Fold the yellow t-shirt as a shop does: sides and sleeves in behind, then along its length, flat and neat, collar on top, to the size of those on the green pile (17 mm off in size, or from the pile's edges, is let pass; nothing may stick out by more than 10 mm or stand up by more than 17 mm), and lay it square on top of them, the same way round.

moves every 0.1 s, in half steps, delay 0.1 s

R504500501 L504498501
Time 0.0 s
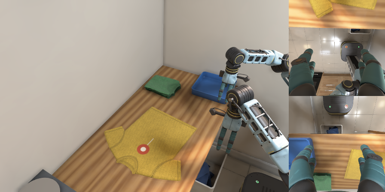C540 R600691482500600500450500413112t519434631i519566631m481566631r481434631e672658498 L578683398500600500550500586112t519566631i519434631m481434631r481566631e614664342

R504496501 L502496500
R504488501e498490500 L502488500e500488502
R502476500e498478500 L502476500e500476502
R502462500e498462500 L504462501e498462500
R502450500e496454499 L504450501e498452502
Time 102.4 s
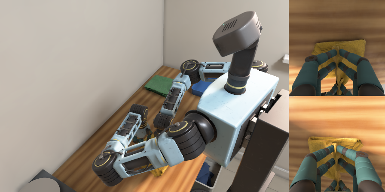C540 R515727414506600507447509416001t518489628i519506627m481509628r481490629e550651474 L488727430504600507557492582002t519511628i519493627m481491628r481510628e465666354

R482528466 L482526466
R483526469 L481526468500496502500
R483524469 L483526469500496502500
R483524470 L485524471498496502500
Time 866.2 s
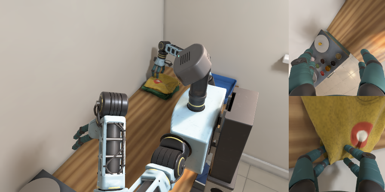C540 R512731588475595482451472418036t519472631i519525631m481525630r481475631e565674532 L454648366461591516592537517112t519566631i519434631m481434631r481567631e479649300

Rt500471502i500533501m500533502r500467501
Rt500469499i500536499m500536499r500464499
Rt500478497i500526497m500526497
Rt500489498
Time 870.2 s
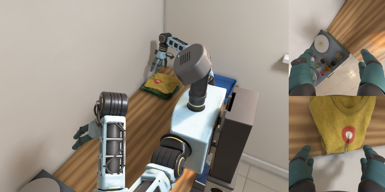C540 R515714584480597488449479417112t519430629i519570629m481570629r481430629e574669532 L454648366461591516592537517112t519566631i519434631m481434631r481567631e479649300

R525472454510502490500
R527474450508502489500
R530474448508502489500
R530476447508500489500
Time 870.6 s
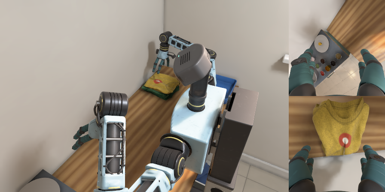C540 R519710578487599494447488416112t519430628i519570629m481570629r481430629e583667530 L454648366461591516592537517112t519566631i519434631m481434631r481567631e479649300

R530478447506500489500
R530480447506500491500
R530480448506500491500
R527482454505500493500
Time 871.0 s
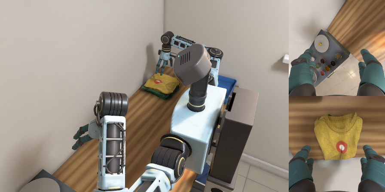C540 R524706569493600499446495416112t519430628i519570629m481570629r481430629e591664527 L454648366461591516592537517112t519566631i519434631m481434631r481567631e479649300

R524486460503500492500
R515490472
hold
R503498494
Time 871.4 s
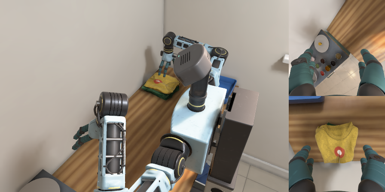C540 R528703562497600502446500416112t519430628i519570629m481570629r481430629e596662525 L454648366461591516592537517112t519566631i519434631m481434631r481567631e479649300

hold
hold
R495498493504502499500t500511503i500487502m500487502r500513502
R490498490509502496500
R482498485511500494500t500509502i500490502
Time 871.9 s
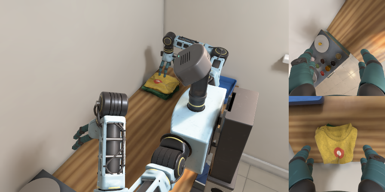C540 R528703562498600502446501416112t519431629i519568629m481569629r481432630e596662525 L454648366461591516592537517112t519566631i519434631m481434631r481567631e479649300

R479500484514500492500t500513500i500487500m500487500r500512500
R477500482514500492500t500512500i500487500m500488500r500512500
R477502482516500491500t500511500i500488500m500488500r500511500
R475502479516500491500t500512500i500488500m500488500r500512500
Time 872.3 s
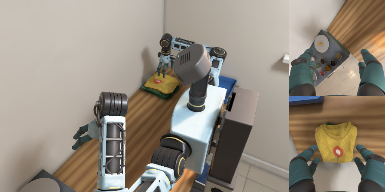C540 R525703559502599510445509417088t519448631i519552631m481552631r481448631e593663526 L454648366461591516592537517112t519566631i519434631m481434631r481567631e479649300

R475504479518500489500t500512500i500488500m500488500r500512500
R473504479518500489500t500511500i500488500m500488500r500511500
R473506479518500489500t500512500i500488500m500488500r500512500
R471506479520502489500t500512500i500488500m500488500r500512500
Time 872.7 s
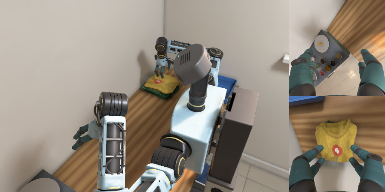C540 R520704556508598520446521418061t519461631i519539631m481539631r481461631e589665528 L454648366461591516592537517112t519566631i519434631m481434631r481567631e479649300

R471506481521502487500t500503499i500495499m500495499r500505499
R471508481521500487500t500514496i500477494m500478494r500522494
R471510481523500488500t500504499i500494499m500494499r500506499
R471512481523500488500t500517496i500478493m500478493r500523493
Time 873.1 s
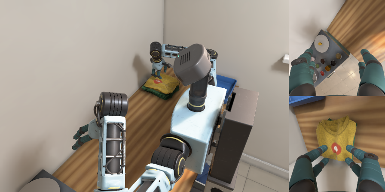C540 R515705553515594531448534422039t519472630i519527630m481527630r481473630e582667530 L454648366461591516592537517112t519566631i519434631m481434631r481567631e479649300

R473512483523500486500t500497502i500506502m500506502r500494502e450512509
R473514483523500486500m500507503e450508507
R474514485525502486500i500512504e448494507
R474516485525502486500e448482505 Le500500500
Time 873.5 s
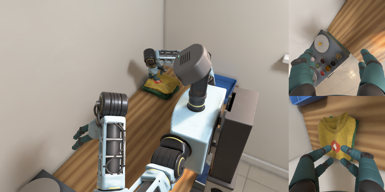C540 R511707551523587543451548427026t519477630i519520629m481520629r481480629e574669531 L454648366461591516592537517112t519566631i519434631m481434631r481567631e479649300

R478516488525500486500e448474505
R477516490525500486500e447472501 Le500500500
R479516492525500486500m500501500e445472498
R481518494523500486500e444474496 Le500500498
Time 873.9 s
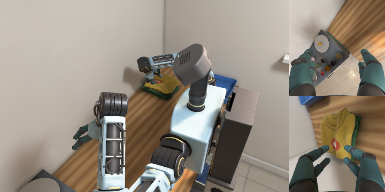C540 R506710549530578555456563436035t519474631i519526631m481525631r481474631e565666532 L454648366461591516592537517112t519566631i519434631m481434631r481567631e479649300

R482518497523500486500e444476494
R486520499521500487500e450484493
R486520501516500491500e455490492
R487524504509500494500e465494494
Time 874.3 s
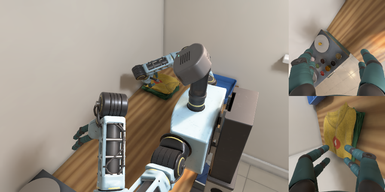C540 R503713549536567565461574445036t519474631i519526631m481526631r481474631e556662531 L454649366461591516592536517112t519566631i519434631m481434631r481567631e479649300

R487528506e470496495
R487532506e476500496
R487536504e478506496
R489536504e479510494
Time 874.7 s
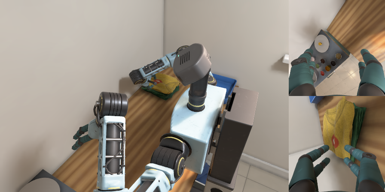C540 R500718550538563568464578449036t519474631i519526631m481526631r481474631e550661530 L454648366461591516591537517112t519566631i519434631m481434631r481567631e479649300

R489534504500500502500
R493532503
R493528503
R498524502
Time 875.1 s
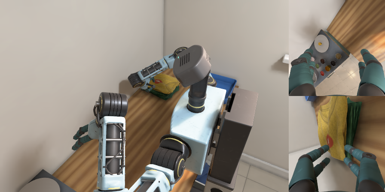C540 R498724551538563568463578449036t519474631i519526631m481526631r481474631e547663530 L454649366461591516592536517112t519566631i519434631m481434631r481567631e479649300

R500520502
R502516502
R504514503
R505510505
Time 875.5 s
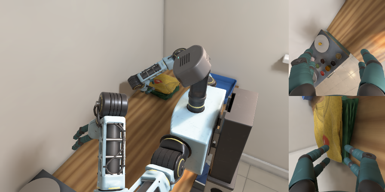C540 R498728551538563568463578449036t519474631i519526631m481526631r481474631e546665529 L454648366461591516592536517112t519566631i519434631m481434631r481567631e479649300

R507508505
R507508505
R505506505
R503504505
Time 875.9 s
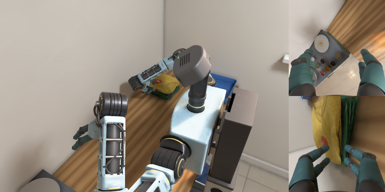C540 R498730552538563568463578449036t519474631i519526631m481526631r481474631e546665529 L454648366461591516592536517112t519566631i519434631m481434631r481567631e479649300

hold
hold
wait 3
R504498501 L502500500
R506498503
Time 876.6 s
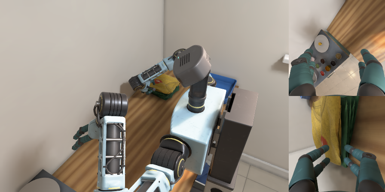C540 R499730552538563568463577449036t519474631i519526631m481526631r481474631e547666529 L454648366461591516592536517112t519566631i519434631m481434631r481567631e479649300

R507498505498500498500
R509498508
R509498508496500497500
R508498510
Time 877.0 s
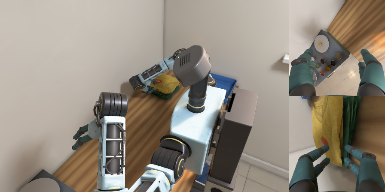C540 R500730554539563567464577448036t519474631i519526631m481526631r481474631e547665530 L454649366461591516592536517112t519566631i519434631m481434631r481567631e479649300

R506498509496500497500
R506498509
R506498509
R508496510
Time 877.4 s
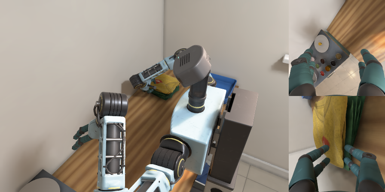C540 R500730555540564566465577447036t519474631i519526631m481526631r481474631e548665530 L454649366461591516592536517112t519566631i519434631m481434631r481567631e479649300

R508494510
R508492510
R506492509
R506494509
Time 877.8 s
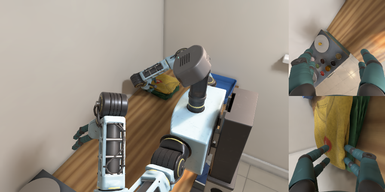C540 R502729557540564566465577447036t519474631i519526631m481526631r481474631e550665530 L454649366461591516592536517112t519566631i519434631m481434631r481567631e479649300

R506494509
R506496509
R506496509
R506498509
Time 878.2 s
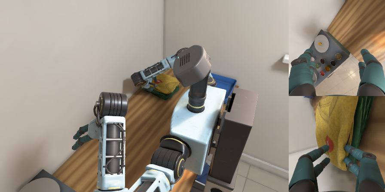C540 R502728559540564566465577447036t519474631i519526631m481526631r481474631e551665531 L454649366461591516592536517112t519566631i519434631m481434631r481567631e479649300

R506498509
R506498509
R506498509
R506498509
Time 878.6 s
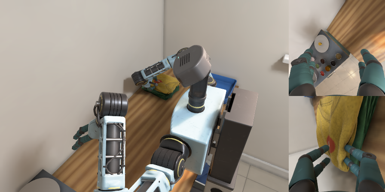C540 R503728560540564566465577447036t519474631i519526631m481526631r481474631e552665531 L454649366461591516592536517112t519566631i519434631m481434631r481567631e479649300

R505498507
R503498505
hold
hold
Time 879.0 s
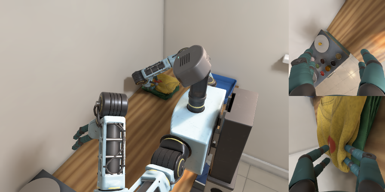C540 R504728562540564566465577447036t519474631i519526631m481526631r481474631e553665531 L454649366461591516592536517112t519566631i519434631m481434631r481567631e479649300

hold
hold
hold
R504500501
hold
hold
R502500500
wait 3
R502500500
R502502500498500500500
R500504500
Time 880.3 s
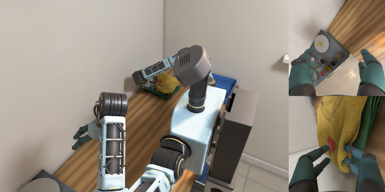C540 R504728562540564566465577447036t519474631i519526631m481526631r481474631e553665531 L454649366461591516592536517112t519566631i519434631m481434631r481567631e479649300

R500506500
R500506500498500498500
R500506502
hold
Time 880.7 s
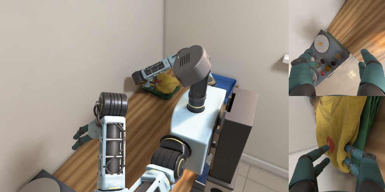C540 R504729562540564565466577446036t519474631i519526631m481526631r481474631e552665531 L454649366461591516592536517112t519566631i519434631m481434631r481567631e479649300

R502504500
R502502500
hold
Rm500502500
hold
Ri500502500
R500500502m500503500
R496500501
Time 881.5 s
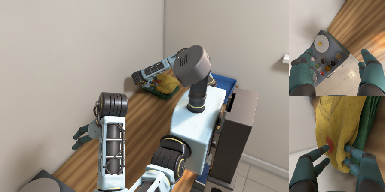C540 R503730562541564565466577445035t519474631i519525631m481525631r481474631e552665531 L454649366461591516592536517112t519566631i519434631m481434631r481567631e479649300

R491502503
R489502502i500502501m500503501
R489500502i500503501
R491500503
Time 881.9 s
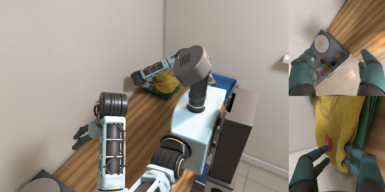C540 R502730562541564565466577445035t519474631i519525631m481525631r481474631e551666530 L454649366461591516592537517112t519566631i519434631m481434631r481567631e479649300

R491500503
R491500503m500503501
hold
R498500502
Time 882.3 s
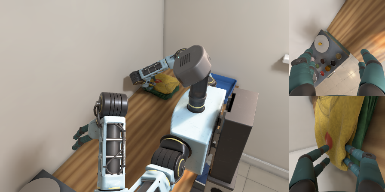C540 R500730563541564565466577445036t519474631i519526631m481526631r481474631e549666530 L454649366461591516592537517112t519566631i519434631m481434631r481567631e479649300

hold
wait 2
R498500502m500503501
R493500503
R491500503
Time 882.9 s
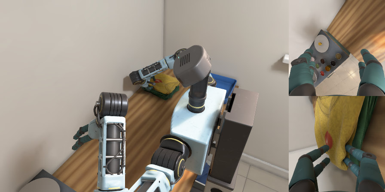C540 R500730563540564565466577446036t519474631i519527631m481526631r481474631e548666530 L454649366461591516592537517112t519566631i519434631m481434631r481567631e479649300

R489500502
R489500502
R491500503i500501500
R494500501
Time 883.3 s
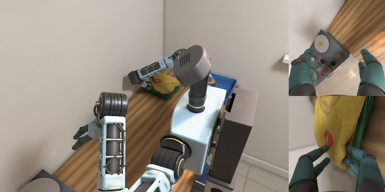C540 R498730563541564565466577446036t519474631i519527631m481526632r481474631e547666530 L454649366461591516592537517112t519566631i519434631m481434631r481567631e479649300

Rm500504500
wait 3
Rm500503500
hold
R500500498
R499500496
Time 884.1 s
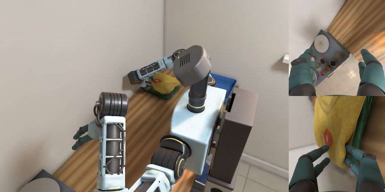C540 R497730563540564565466577446036t519474631i519527631m481526631r481474631e546666529 L454649366461591516592536517112t519566631i519434631m481434631r481567631e479649300

R497498491i500501500
R496496489i500501500
R496494487i500500499
R494492487i500499500m500499500
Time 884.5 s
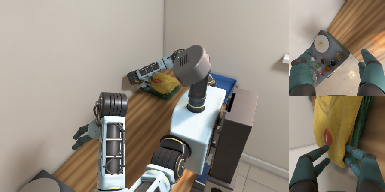C540 R496729562541564565466577446037t519474631i519527631m481528631r481474631e545666529 L454649366461591516592536517112t519566631i519434631m481434631r481567631e479649300

R493494482m500498500
R492494478
R492496476m500498500
R492498476
